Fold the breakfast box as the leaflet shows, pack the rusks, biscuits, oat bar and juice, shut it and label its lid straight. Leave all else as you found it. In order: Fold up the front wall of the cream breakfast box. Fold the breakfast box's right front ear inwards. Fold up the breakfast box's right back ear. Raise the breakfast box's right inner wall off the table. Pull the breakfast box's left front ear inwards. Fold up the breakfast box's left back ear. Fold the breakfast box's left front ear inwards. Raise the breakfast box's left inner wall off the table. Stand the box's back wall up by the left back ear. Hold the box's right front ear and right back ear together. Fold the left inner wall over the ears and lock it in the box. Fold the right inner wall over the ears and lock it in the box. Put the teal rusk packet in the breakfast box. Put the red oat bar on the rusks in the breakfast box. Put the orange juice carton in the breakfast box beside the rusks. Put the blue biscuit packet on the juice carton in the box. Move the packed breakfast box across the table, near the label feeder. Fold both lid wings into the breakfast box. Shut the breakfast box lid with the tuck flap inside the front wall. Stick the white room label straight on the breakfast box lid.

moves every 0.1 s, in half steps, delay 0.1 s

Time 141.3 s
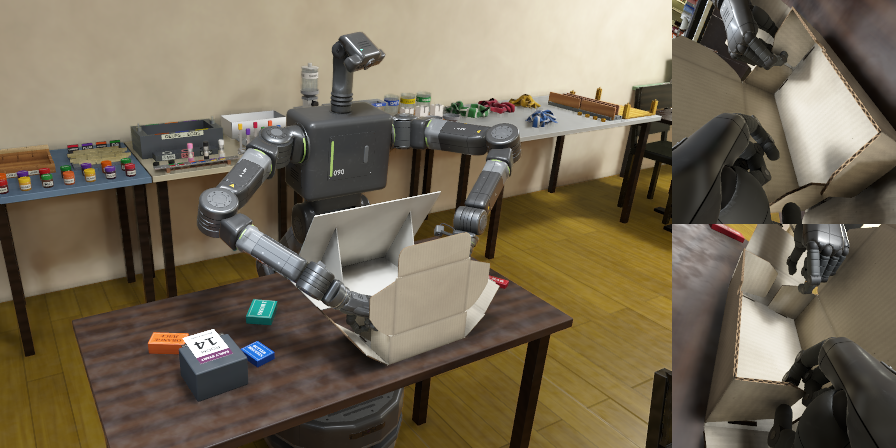C523 R529705575522597507596477517000t517536604i520553606m506548564r489543554l478541551e433638599 L579693596518595475579501561028t516483607i516424607m506456575r490459565l478460558e625613681

L540432552528496520500r500501501e531486558
L538434552528496522500l500501501e529492559
L534446545523496519500e523494548
L527460534518496516500e515494535
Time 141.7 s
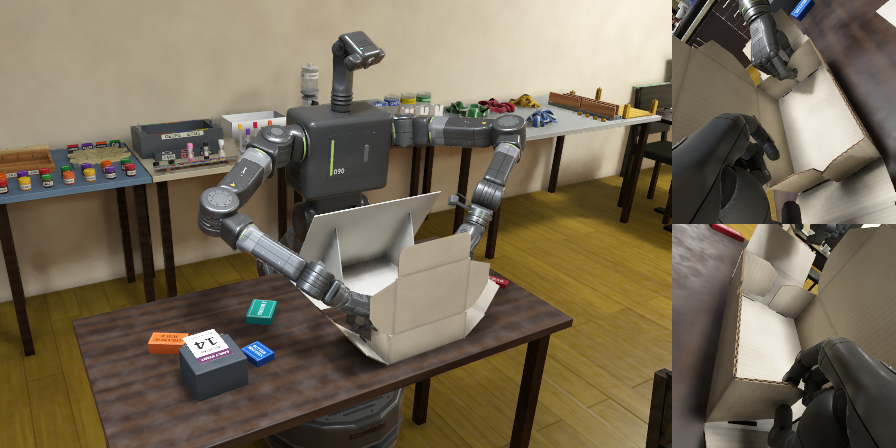C523 R529705575522597507596478517000t517536604i520553606m506548564r489543554l478541551e433638599 L585679607507599491577501563027t516482607i516424607m506456575r490460566l479461559e632609692

L517476516513498509500
hold
hold
L500502494
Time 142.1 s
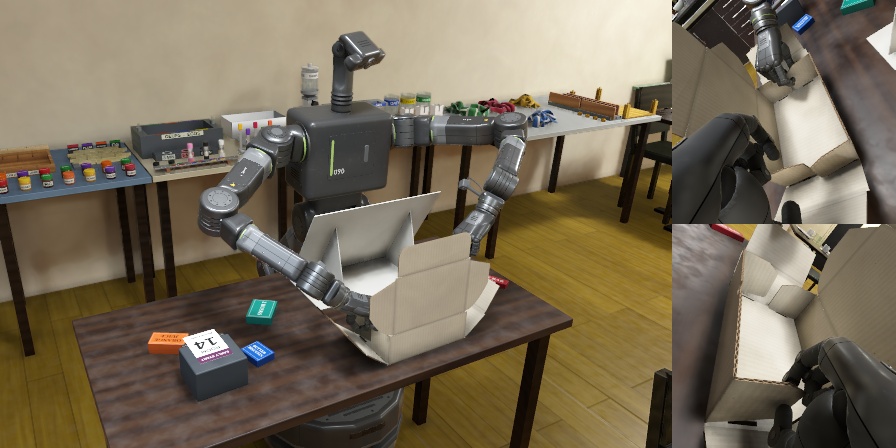C523 R529705575522597507596478516000t517536604i520553606m506548564r489543554l478541551e433638599 L588673613500600499576501565027t516482607i516424607m506456575r490460566l478461560e634608697

hold
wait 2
L503504495
L505504495
hold
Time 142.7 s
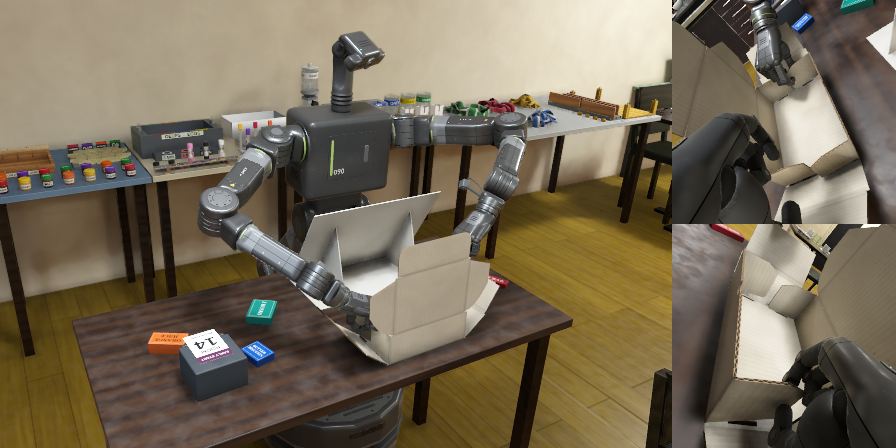C523 R529705575522597507596478516000t517536604i520553606m506548564r489543554l478541551e433638599 L589673613500600499576501565027t516482607i516424607m506456575r490460566l478461560e634608697

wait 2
Lt500501501i500499502
Lt501505508i500493510m499499511
Lt502514515i501482516m498486534
Lt499523515i505476514m499463547
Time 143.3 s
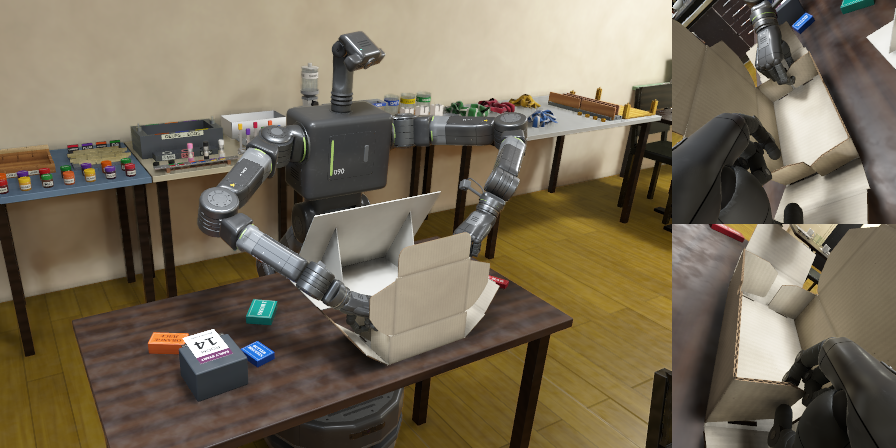C523 R529705575522597507596478516000t517536604i520553606m506548564r489543554l478541551e433638599 L589674612500600499576501565033t517486612i516418615m506456582r490460566l478461560e634609697

Lt499523508i507481506m501443536
Li506493501m502452515
Lt499506499i503497500m501473502
Lt499502499m500490499
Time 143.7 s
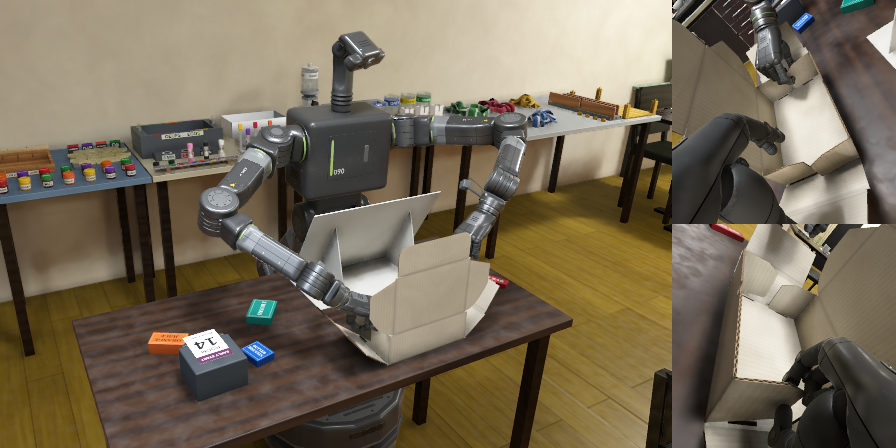C523 R529705575522597507596478516000t517536604i520553606m506548564r489543554l478541551e433638599 L589674612500600499576501565096t516510624i523396625m506399626r490460566l478461560e634609697

hold
hold
Lt500501500
Lt500496501i501501500m500501500
L506502499t500488501i501507500m500507500
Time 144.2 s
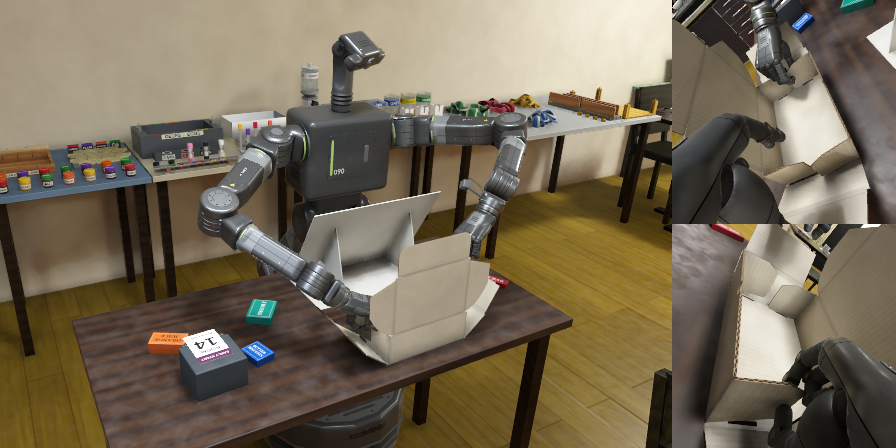C523 R529705575522597507596478516000t517536604i520553606m506548564r489543554l478541551e433638599 L589674612500600499576501565096t515512623i523396625m506393625r490460566l478461560e634609697

L516504504500502500500t500484501i500511500m500512500
L530504513502506500500t500487500i500510499m500512500
L542506518501508498500t500488500i500510500m500512500
L547506521501508498500t500488500i500512500m500512500
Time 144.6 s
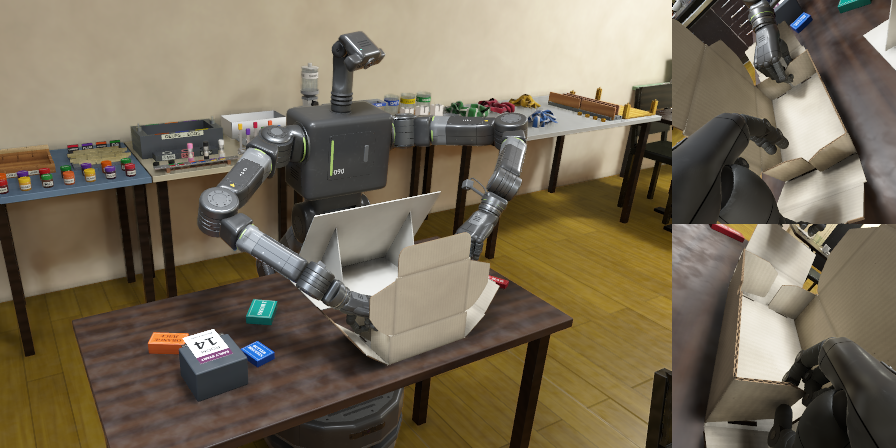C523 R529705575522597507596477517000t517536604i520553606m506548564r489543554l478541551e433638599 L592674614500600499577500563075t515496624i524407625m506405625r490460566l478461560e635610699

L552506526501508498500t500493500i500513500m500512500
L554506527502508500500t500495500i500505500m500510500e511504534
L554506527504508499500i500504500m500505500
L554508525504508499500t500499500i500501500m501500500
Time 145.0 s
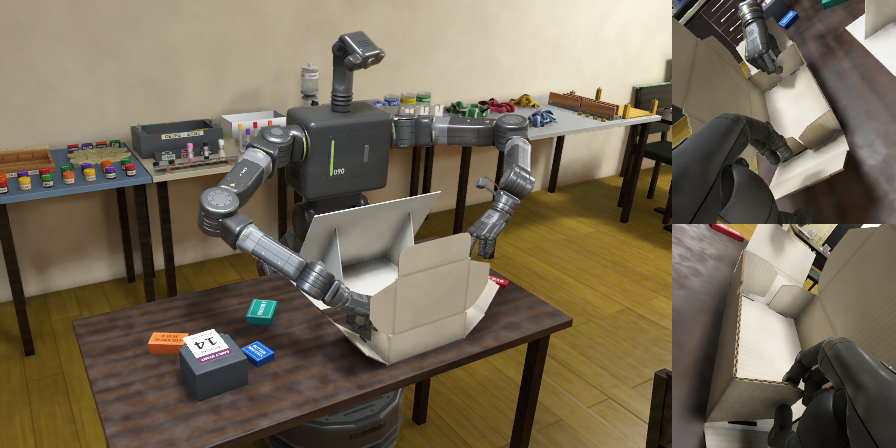C523 R529705575522597507596478516000t517536604i520553606m506548564r489543554l478541551e433638599 L601675620501600500581499559051t515486624i524421625m506419625r490460566l478461560e637612705

L552512524501508498500t500490499i500507499m500504499r500499498l501499498
L542528518500508500500t500499500i500501500m500502500r500500499l501500500
L530544511m500501500
L518558506r500500501l500500501
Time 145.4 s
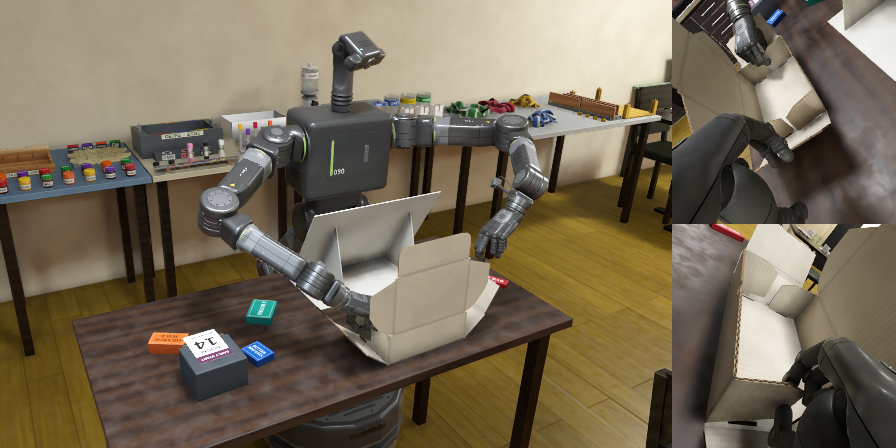C523 R529705575522597507596478516000t517536604i520553607m506548564r489543554l478541551e433638599 L611677625502600500584498555041t515480624i524425625m506423625r490460565l479461559e638614710

L508562500500500502500e500522498
L503560497
L503558497499500502500
L503550497
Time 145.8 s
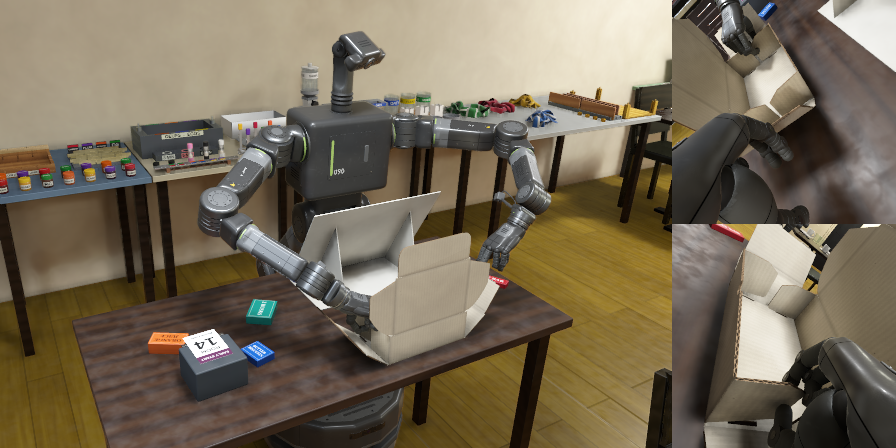C523 R529705575522597507596478516000t517536604i520553607m506548564r489543554l478541551e433638599 L614689627501600500584499554046t515484624i524423625m506422625r490460566l479461560e638619710

L503538497
L501522496
hold
hold
